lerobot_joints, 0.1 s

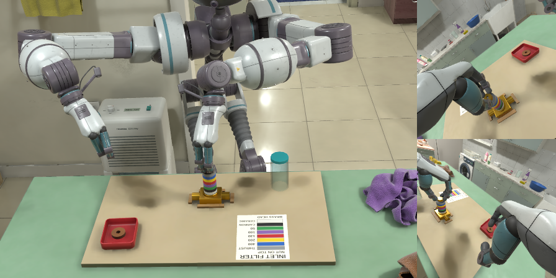R joints 1 105 47 98 110 -59 12, 734 -469 202, -3 23 -97, 98 18 1, 30, tips 24 24 133, 25 93 135, 8 54 93. L joints 141 13 -91 88 72 -73 60, 805 -192 148, 0 2 -100, -94 34 1, 14, tips 22 -40 153, 34 -76 154, 9 -74 154. Torso joints 273. Camera 2145 -396 1103, -83 13 -54, 20 98 -8
{"right_j1.pos": 1.3, "right_j2.pos": 105.2, "right_j3.pos": 46.5, "right_j4.pos": 97.7, "right_j5.pos": 109.8, "right_j6.pos": -59.3, "right_j7.pos": 11.7, "right_grip.pos": 25, "right_thumb_x.pos": 24.3, "right_thumb_y.pos": 23.7, "right_thumb_z.pos": 133.4, "right_index_x.pos": 24.7, "right_index_y.pos": 93.1, "right_index_z.pos": 134.7, "right_middle_x.pos": 8.2, "right_middle_y.pos": 54.1, "right_middle_z.pos": 93.0, "left_j1.pos": 140.6, "left_j2.pos": 12.5, "left_j3.pos": -91.3, "left_j4.pos": 88.0, "left_j5.pos": 72.3, "left_j6.pos": -73.1, "left_j7.pos": 59.6, "left_grip.pos": 12, "left_thumb_x.pos": 21.8, "left_thumb_y.pos": -40.3, "left_thumb_z.pos": 152.9, "left_index_x.pos": 33.9, "left_index_y.pos": -75.6, "left_index_z.pos": 154.2, "left_middle_x.pos": 8.8, "left_middle_y.pos": -74.0, "left_middle_z.pos": 154.0, "t1.pos": 273.5}

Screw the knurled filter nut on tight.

{"right_j1.pos": 1.5, "right_j2.pos": 105.2, "right_j3.pos": 46.7, "right_j4.pos": 97.6, "right_j5.pos": 109.9, "right_j6.pos": -59.7, "right_j7.pos": 11.7, "right_grip.pos": 25, "right_thumb_x.pos": 24.3, "right_thumb_y.pos": 23.7, "right_thumb_z.pos": 133.4, "right_index_x.pos": 24.7, "right_index_y.pos": 93.1, "right_index_z.pos": 134.6, "right_middle_x.pos": 8.0, "right_middle_y.pos": 54.2, "right_middle_z.pos": 92.3, "left_j1.pos": 137.2, "left_j2.pos": 15.5, "left_j3.pos": -87.3, "left_j4.pos": 86.5, "left_j5.pos": 80.7, "left_j6.pos": -64.4, "left_j7.pos": 33.1, "left_grip.pos": 0, "left_thumb_x.pos": 22.5, "left_thumb_y.pos": -51.9, "left_thumb_z.pos": 149.7, "left_index_x.pos": 33.0, "left_index_y.pos": -70.7, "left_index_z.pos": 152.8, "left_middle_x.pos": 8.4, "left_middle_y.pos": -69.3, "left_middle_z.pos": 152.0, "t1.pos": 270.4}
